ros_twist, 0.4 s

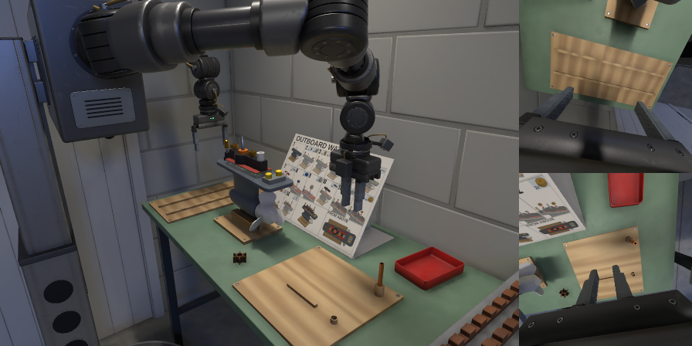R 505 -436 208, 0 0 -100, 3 -100 0, 26. L 469 250 213, 0 0 -100, -100 -4 0, 110. Base. Camera -77 -959 560, 50 80 -34, 84 -54 -3

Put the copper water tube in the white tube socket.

right_twist: {linear: {x: 0.028, y: -0.166, z: -0.147}, angular: {x: 0.00, y: 0.00, z: 0.00}}
right_gripper: {position: 0.026}
left_twist: {linear: {x: 0.000, y: 0.000, z: 0.000}, angular: {x: 0.00, y: 0.00, z: 0.00}}
left_gripper: {position: 0.110}
cmd_vel: {linear: {x: 0.000, y: 0.000}, angular: {z: 0.000}}
